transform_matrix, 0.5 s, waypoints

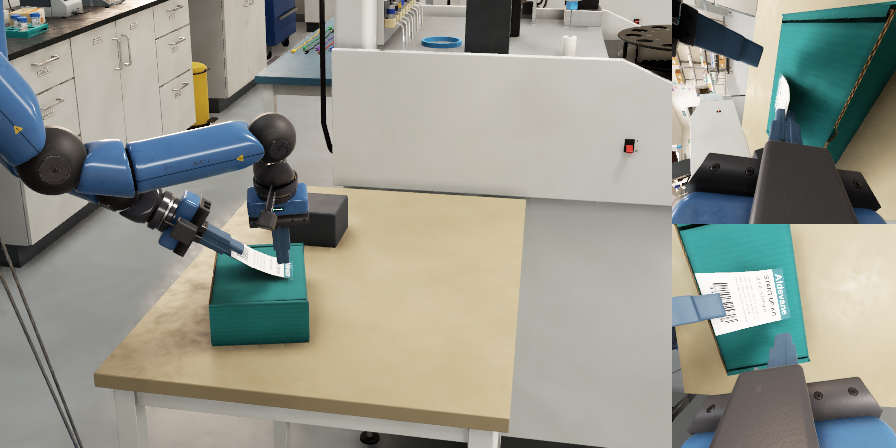R 575 -6 137, 5 26 -96, 100 1 5, 0. L 494 58 119, 85 1 -53, -53 0 -85, 0. Base. Camera 590 -1428 746, 5 93 -37, 100 -6 -1
right matrix: -0.019 0.999 0.048 0.575 0.965 0.006 0.262 -0.006 0.261 0.052 -0.964 0.137; gripper: 0.000
left matrix: 0.007 -0.529 0.849 0.494 -1.000 -0.003 0.006 0.058 -0.001 -0.849 -0.529 0.119; gripper: 0.000
base: 0.000 0.000 0.000

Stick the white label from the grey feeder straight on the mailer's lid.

right matrix: -0.019 0.999 0.049 0.576 0.965 0.005 0.262 0.000 0.262 0.052 -0.964 0.132
left matrix: 0.006 -0.530 0.848 0.484 -1.000 -0.003 0.005 0.058 -0.001 -0.848 -0.530 0.092
